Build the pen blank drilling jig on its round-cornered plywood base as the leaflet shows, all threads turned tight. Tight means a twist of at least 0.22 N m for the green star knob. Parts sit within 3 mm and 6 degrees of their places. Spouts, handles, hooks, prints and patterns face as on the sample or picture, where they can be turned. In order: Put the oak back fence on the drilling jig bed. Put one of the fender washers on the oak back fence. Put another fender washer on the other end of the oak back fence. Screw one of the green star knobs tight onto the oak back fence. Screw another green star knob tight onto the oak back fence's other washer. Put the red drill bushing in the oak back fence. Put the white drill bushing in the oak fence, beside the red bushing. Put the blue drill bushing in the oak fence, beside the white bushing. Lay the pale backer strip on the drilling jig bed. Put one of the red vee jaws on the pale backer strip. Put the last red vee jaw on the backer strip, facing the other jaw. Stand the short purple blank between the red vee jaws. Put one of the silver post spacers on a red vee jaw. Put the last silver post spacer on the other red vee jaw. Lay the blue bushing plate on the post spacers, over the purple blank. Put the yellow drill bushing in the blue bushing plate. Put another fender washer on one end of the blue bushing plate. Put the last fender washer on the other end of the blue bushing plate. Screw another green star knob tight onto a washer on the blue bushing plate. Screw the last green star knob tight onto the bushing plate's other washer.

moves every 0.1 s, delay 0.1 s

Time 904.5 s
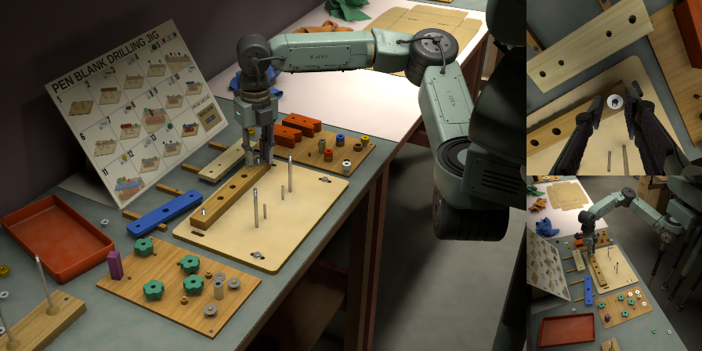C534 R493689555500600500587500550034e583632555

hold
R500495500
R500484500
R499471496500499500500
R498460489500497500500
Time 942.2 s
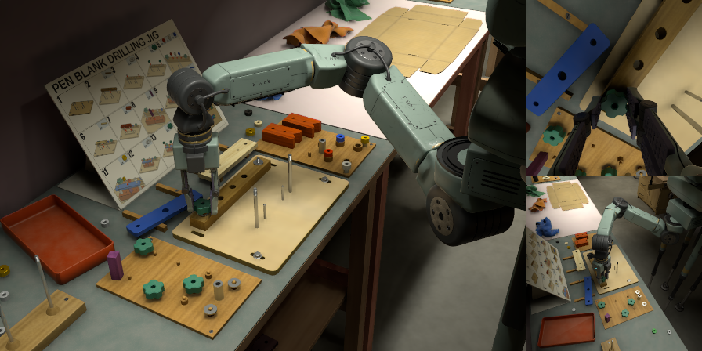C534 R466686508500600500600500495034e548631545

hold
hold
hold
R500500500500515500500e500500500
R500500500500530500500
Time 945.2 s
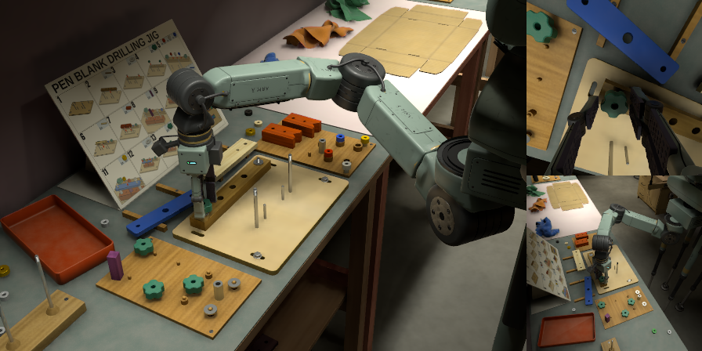C534 R466686508500600500503500600044e545642548

R500500500
hold
R500500500500500500460
R500500500500500500460
R500500500500500500460
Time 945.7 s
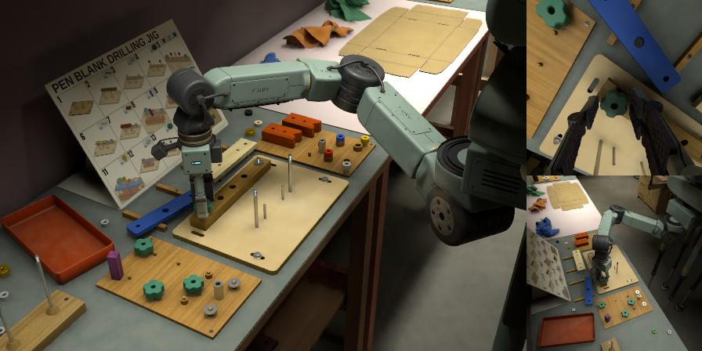C534 R466686508500600500492500600043e545642548

R500500500500501500463
hold
hold
R500500500500503500500
R500500500500521500500
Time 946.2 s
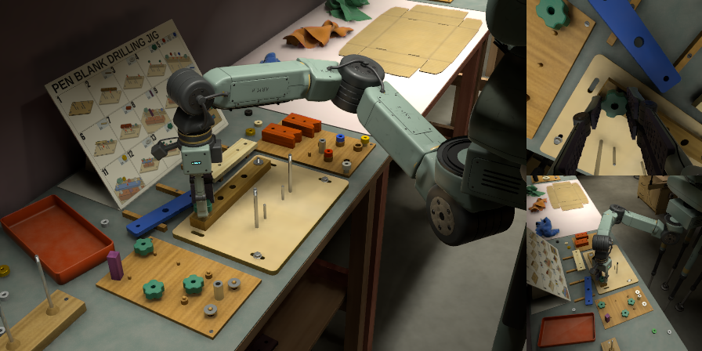C534 R466686508500600500493500600034e545642548

R500500500500540500500
R500500500500549500500
R500500500500548500500
R500500500500531500500
hold
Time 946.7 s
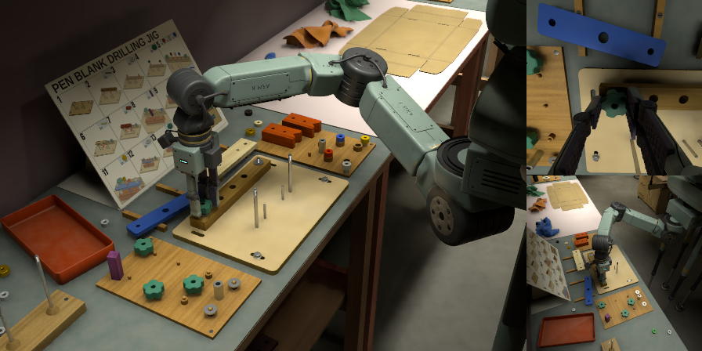C534 R466686508500600500556500583034e546638547

hold
hold
R500500500500521500500
R500500500500543500500
R500500500500550500500
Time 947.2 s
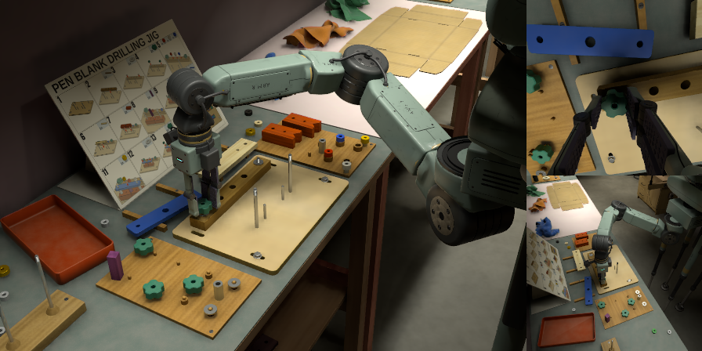C534 R466686508500600500573500568034e547636547

R500500500500547500500
R500500500500530500500
R500500500500513500500
hold
hold
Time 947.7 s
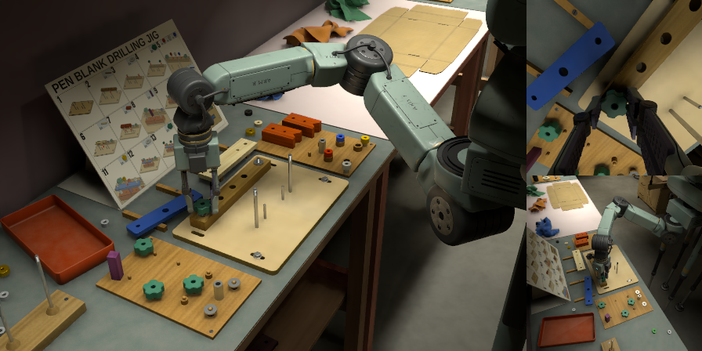C534 R466686508500600500599500513034e548631546

R500500499500502500515
hold
R500500500
hold
R500499500
